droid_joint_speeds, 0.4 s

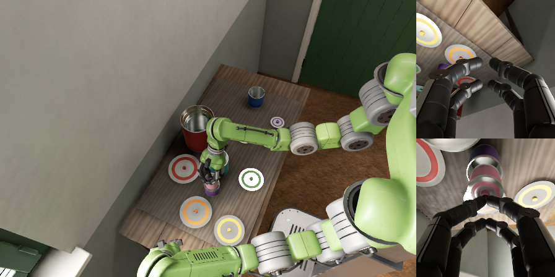R joints -26 8 59 44 60 -122 -100, 536 111 158, 5 37 -93, -99 13 0, 0, tips 18 -6 146, 18 9 147, -18 5 146, -18 -5 146. L joints 38 6 80 31 141 152 -48, 521 420 245, 25 -28 -93, 75 67 0, 8, tips 18 12 146, 18 -12 147, -18 -11 146, -18 11 146. Torso joints 775. Base. Camera 281 491 1167, 29 -46 -84, -90 -44 -6

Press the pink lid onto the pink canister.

[0.01, -0.02, -0.19, 0.05, -0.14, 0.23, -0.19, 1.00, 0.000, 0.000, 0.000, 0.000, 0.000, 0.000, 0.000, 0.000, 0.000, 0.000, 0.000, 0.000, 0.00, 0.00, 0.00, 0.00, 0.00, 0.00, 0.00, 0.93, 0.000, 0.000, 0.000, 0.000, 0.000, 0.000, 0.000, 0.000, 0.000, 0.000, 0.000, 0.000, 0.000, 0.000, 0.000, 0.000]
